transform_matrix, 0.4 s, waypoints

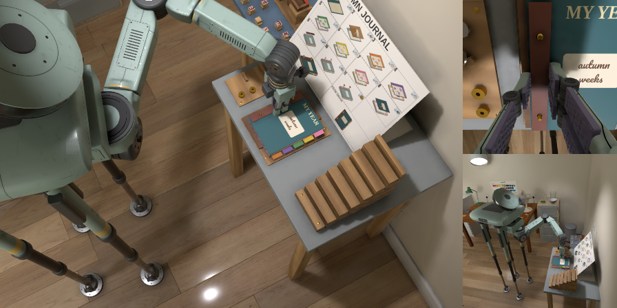R 664 94 827, 0 -1 -100, 25 -97 0, 21. Base. Camera 425 -567 2198, 5 37 -93, 98 -22 -3
matrix: 0.968 0.249 -0.002 0.664 0.249 -0.968 -0.005 0.094 -0.003 0.004 -1.000 0.827; gripper: 0.021
base: 0.000 0.000 0.000

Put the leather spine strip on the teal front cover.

matrix: 0.968 0.249 -0.011 0.664 0.249 -0.968 -0.005 0.094 -0.012 0.003 -1.000 0.826; gripper: 0.036
